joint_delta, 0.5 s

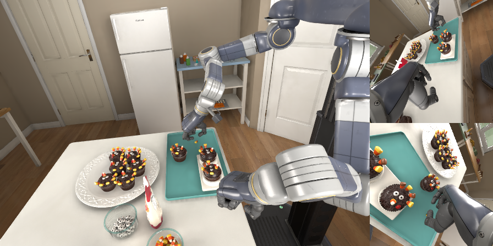R joints 16 72 -99 93 44 -88 67, 459 -47 77, -18 -30 -94, 97 13 -23, 9, tips 18 30 106, 18 64 108, 7 44 74, -10 40 66, -22 39 59. L joints 65 32 -28 99 60 -115 -62, 390 353 147, 1 0 -100, -58 81 0, 9, tips 18 -30 106, 18 -65 108, 7 -43 74, -10 -40 66, -22 -39 59. Torso joints 719. Base. Camera 495 651 575, 1 -86 -52, -99 5 -10

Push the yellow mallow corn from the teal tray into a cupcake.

R511439374495330426699501t500500500i500500500m500500500r500500499l501499500 L500499499499499501499501t500500500i500500500m500500500r500500500l501500500 B500500500
